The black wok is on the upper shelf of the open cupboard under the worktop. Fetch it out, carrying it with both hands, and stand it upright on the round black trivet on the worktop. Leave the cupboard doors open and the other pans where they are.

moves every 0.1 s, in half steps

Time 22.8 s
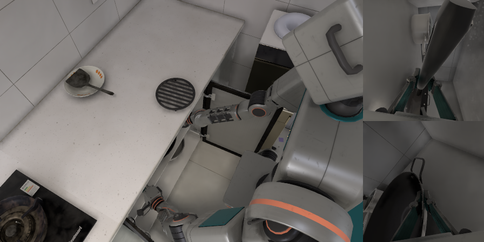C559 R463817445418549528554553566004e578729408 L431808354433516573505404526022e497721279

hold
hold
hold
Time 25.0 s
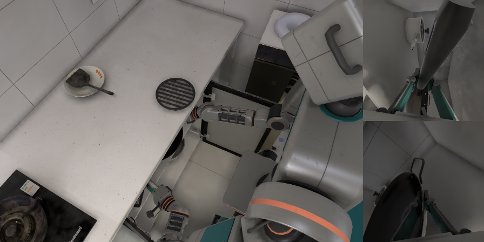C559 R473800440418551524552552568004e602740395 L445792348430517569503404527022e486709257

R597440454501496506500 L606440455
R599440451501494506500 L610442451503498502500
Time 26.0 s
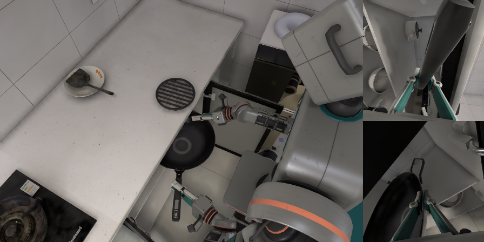C559 R511779422416551521549552570004e644738377 L487770330427517566502404527022e494708234

R604458446500494504500e619458486 L618460446502498501500
R604460446500494504500e617450483 L618462446502498501500
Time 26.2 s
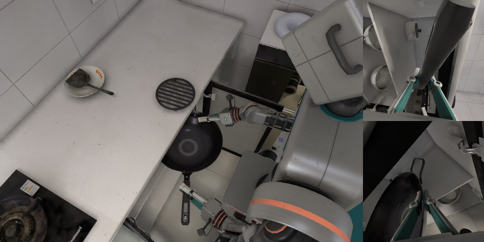C559 R519776419416551520548552571004e652735376 L496767326426517565502404527022e497710231

R604460446500494504500 L618462446502498501500
R604458446500494504500 L618460446502496501500
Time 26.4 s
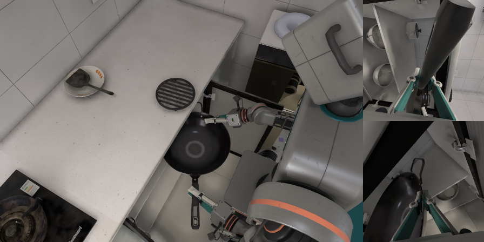C559 R527773415416551519547552571004e661731373 L505765322426517565501404527022e501712228

R604454446500494504500 L617454448
R600448449500494504500 L613450450502498501500
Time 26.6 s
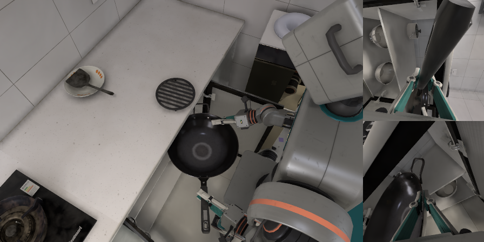C559 R535771411416551518547552572004e669725371 L514762318425517564501404527022e506714225

R589446454500494504500 L601448454502498501500
R577450458 L591450460502498501500e549520481
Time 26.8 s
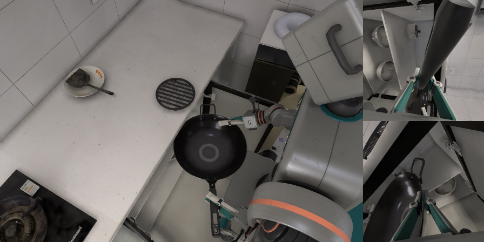C559 R543767407416550518546552572004e677719369 L522758314424517563501404527022e511716223

R563458466 L574458468
R550466472 L558466475
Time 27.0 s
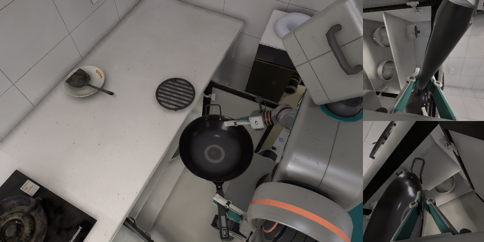C559 R548763405415550517546552572004e683714368 L529755311424517562501404527022e515717222

R532476482500496504500 L538478484502500501500
hold
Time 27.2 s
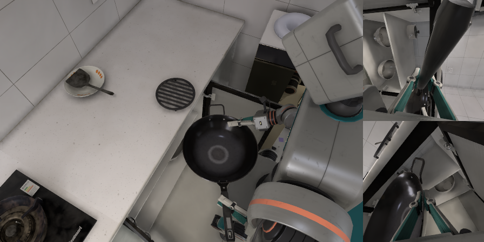C559 R552761403415550517545552572004e686711367 L532753309424517562501404527022e517718221

hold
R502494497
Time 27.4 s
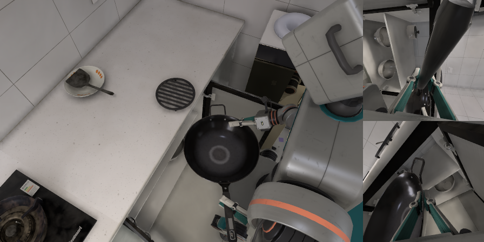C559 R552761403415550517545552573004e687710368 L533752309423517562501404527022e518718221

L504496500
hold
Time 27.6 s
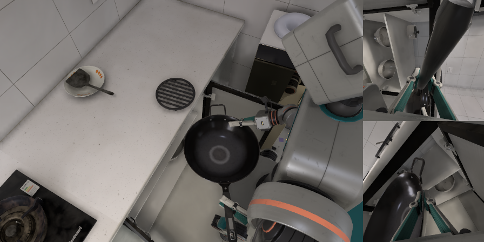C559 R552761403415550517545552573004e687710368 L533752309423517562501404527022e518718221

hold
R499486497e506496513 L501490503e508488491
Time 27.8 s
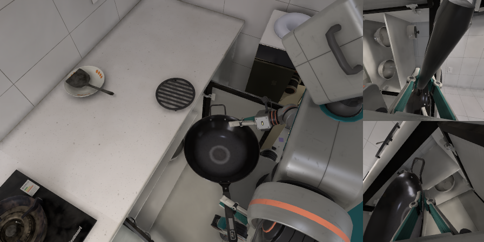C559 R552761403415550517545552573004e687710368 L533752309423517562501404527022e518718221

R498472499e507488511 L499476502503502502500e517472480
R497456498500498504500e508478510 L499458502e526452469
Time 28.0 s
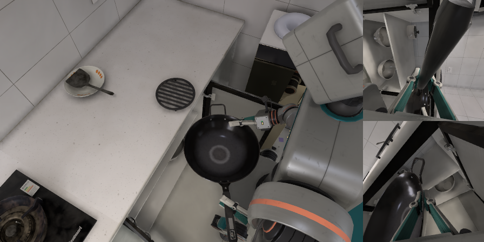C559 R552760403415550517545552573004e687709368 L533751309423516562501404527022e519717220

R499440497e508468510 L499442502e531438465
R499428497e509460508 L502430501e533430462
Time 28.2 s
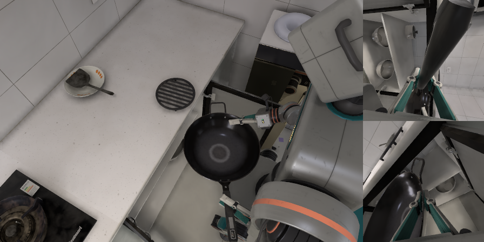C559 R552756403415550517545552573004e687707368 L533747309423516562501404526022e521713217

R499428497e510456506 L502428501e530428467
R500432496e509454508 L503434499e528430473
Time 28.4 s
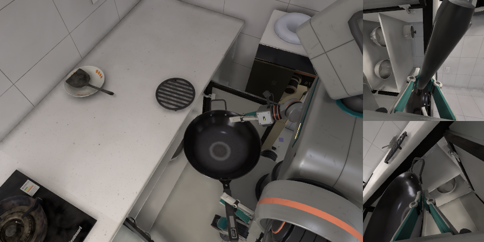C559 R552750403415550517545552573004e687704367 L533742309423516562501403526022e524707214

R502438497e509452508 L502438501e524432477
R503442495e509450508 L503440499e523434479
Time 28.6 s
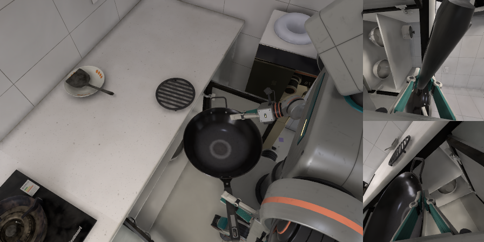C559 R552745403415550517545552573004e687701367 L533737309423516562501403526022e526702212

R503446495e509450508 L503444499e520438482
R503446495e508450510 L503446499e519440484
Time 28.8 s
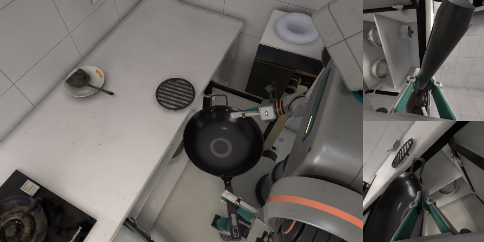C559 R552741403415550517545552573004e687697367 L533732309423516562501404526022e527696211

R502446497e508450510 L502446501e519440484
R502446497e507448511 L502446501e521440485
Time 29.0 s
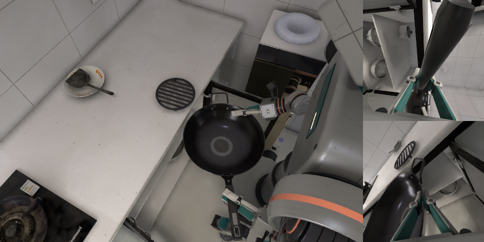C559 R552737403415550517545552573004e688693367 L533728309423516562501404526022e529692209

R502446497499498502500e507446511 L502446501e521440485
R502446497e507444511 L503444499e522438483
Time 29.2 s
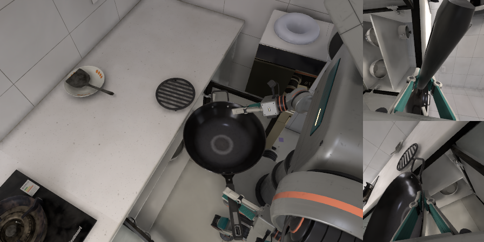C559 R552733403415550517545552573004e688689367 L533724309424516562501404526022e531687208

R502444497e507442511 L503444499501500498500e525438482
R500448496e506442513 L502448501e528438482
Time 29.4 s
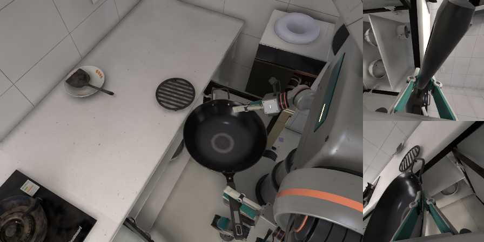C559 R552729403415550517545552573004e688685367 L533720309424516562501404527022e533682207

R500458496e505448515 L502460501e532444482
Re505466515 L500474500502500501500e529462483
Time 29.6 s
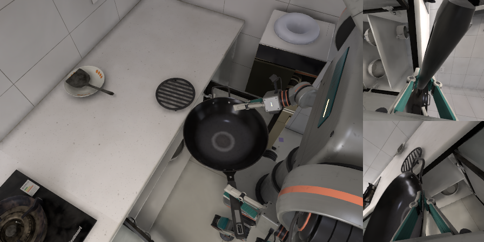C559 R552725403415550516545552573004e688680367 L533717309424517562501404527022e535678205

Le521480489
hold
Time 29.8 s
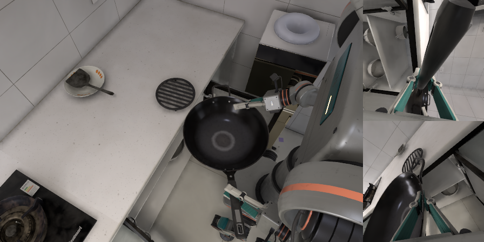C559 R552724403415550516545552573004e688679367 L533715309424517562501404527022e537675204

L502496501
hold
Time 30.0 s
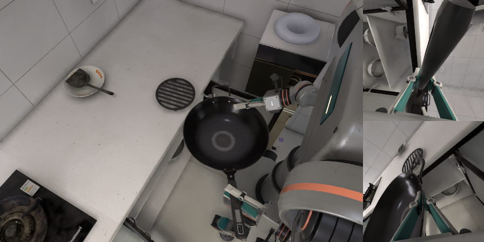C559 R552724403415550516545552573004e688678367 L534715309424517562501404527022e538675204

hold
hold
Le479506515
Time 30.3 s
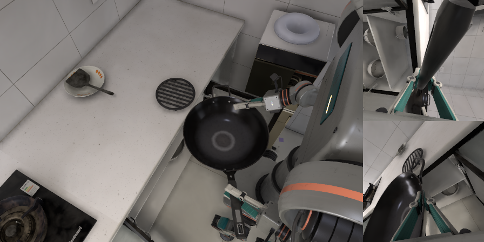C559 R552724403415550516545552573004e688678367 L534715309423517562501404527022e538675204

Le464510525
Le454512533
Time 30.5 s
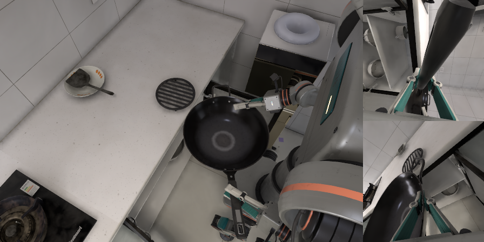C559 R552724403415550516545552573004e688678367 L534715309423517562501404527022e536676205

Le452512536
Le455510535
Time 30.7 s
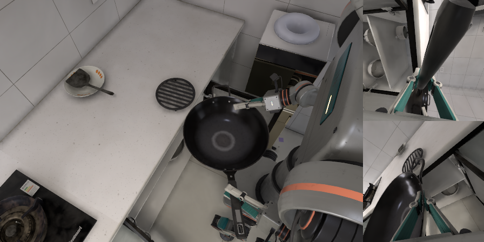C559 R552724403415550516545552573004e688678367 L534715309423517562500404527022e532676208

hold
hold
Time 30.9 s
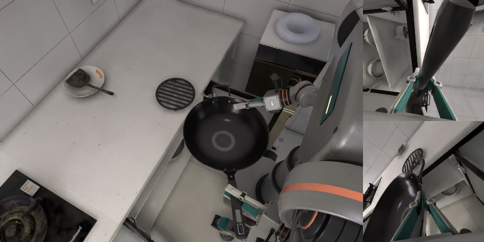C559 R552724403415550516545552573004e688678367 L534715309423517562501404527022e529677210

hold
hold
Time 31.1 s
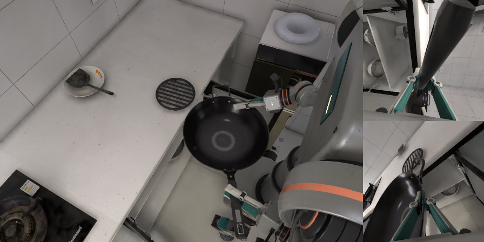C559 R552724403415550517545552573004e688678367 L534715309423517562501404527022e528677211

hold
R490484505 L489486510
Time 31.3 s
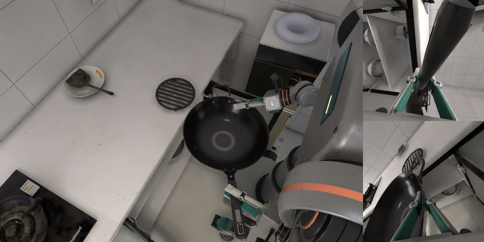C559 R552724403415550517545552573004e688678367 L534715309423517562501404527022e528677211

R477470514 L475472518
R460454527 L457456532502502501500
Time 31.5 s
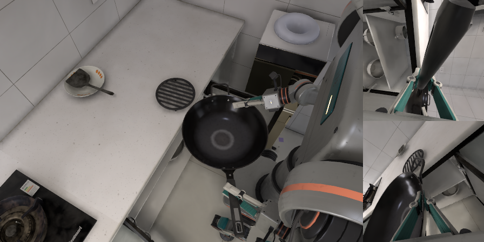C559 R551722404415551516545552573004e687679368 L532713310424517562500404527022e527677211

R447444536498500503500 L441446541
R438436544500502504500 L429440550503504502500e441476515
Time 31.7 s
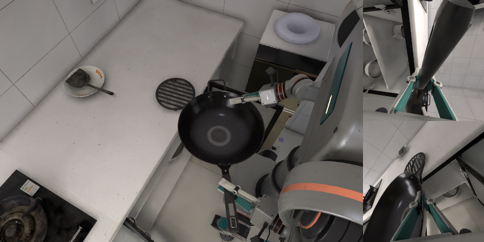C559 R546718407416551517546552572004e683683368 L527709313424518563500404527022e524675211

R435436549500502504500 L420438557503506502500
R431436554500504504500 L413440564
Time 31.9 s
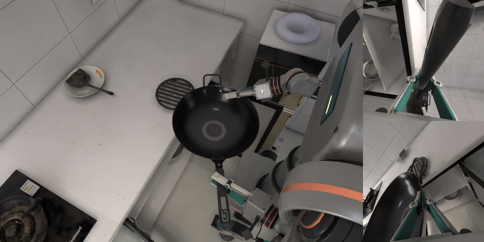C559 R541714411416551518547552572004e677687369 L521705318425518564500404527022e520673212

R431440558500504504500 L411442567503508502500
R431446563499506506500 L411446572503508502500
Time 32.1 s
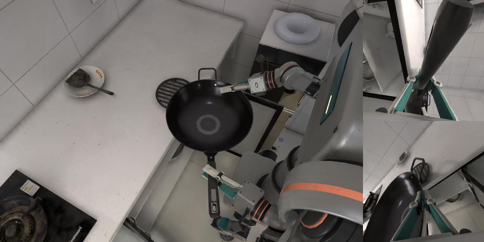C559 R536709416416551519548552571004e669692371 L513701323426518565501404527022e515671213

R434450565500506507500 L413452576503508502500
R435456570501506506500 L415458581503508502500
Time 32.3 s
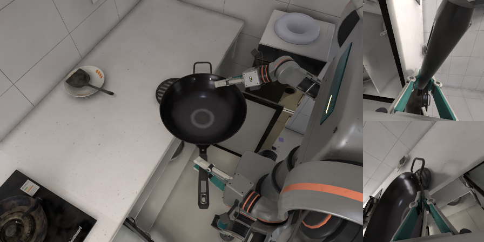C559 R531706421417551521549552570004e661696374 L506697328427517566502404527022e510669215

R438462574500506504500 L417466585503508502500
R438472577500506504500 L418474588503508502500e442484551
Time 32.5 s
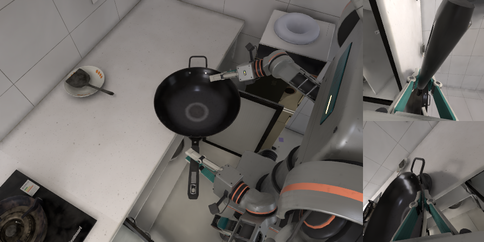C559 R526704427417551523551552569004e653700377 L500695335429517568502404527022e506667218

R437480579500506504500 L416482589503508502500
R436488580 L416488589503508502500
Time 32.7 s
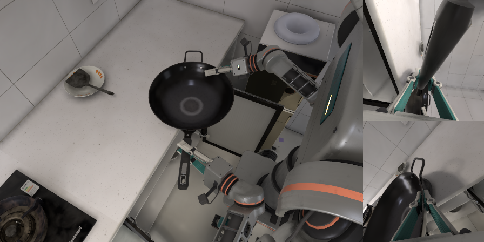C559 R521703433417551524552552568004e646702381 L493694342430517569503404527022e501666222

R435490582500504504500 L417492592
R433494586500504504500 L421496594503506502500
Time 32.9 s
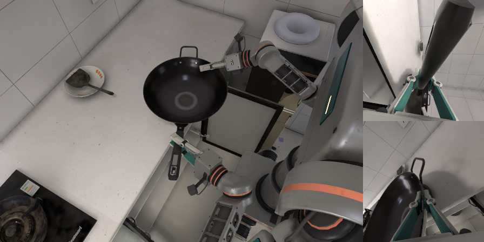C559 R516703440418551526553552567004e640704386 L486694349431517570504404527022e497665227

R435498587 L425502595
R443510580 L435512587
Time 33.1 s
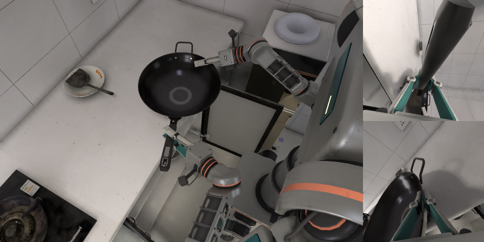C559 R511703447418550527554552567004e634704391 L480694356432517571504404527022e494665232

R452520569 L448524576
R468532548 L465534553
